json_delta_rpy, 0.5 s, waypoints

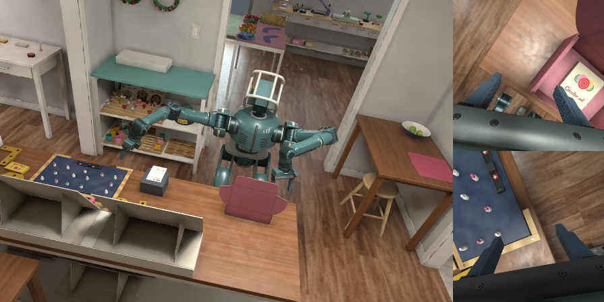R 450 -660 132, -6 -36 -93, -98 19 -1, 85. L 501 165 131, 21 10 -97, 38 -93 -2, 85. Base. Camera 1755 -145 1233, -80 0 -59, -12 98 16

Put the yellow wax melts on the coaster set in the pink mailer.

{"right": {"position": {"x": 0.1, "y": -0.6, "z": -0.6}}, "left": {"position": {"x": 0.1, "y": -0.6, "z": 0.1}}, "base": {"forward": 7.4, "left": -48.7, "turn_left": 0.4}}
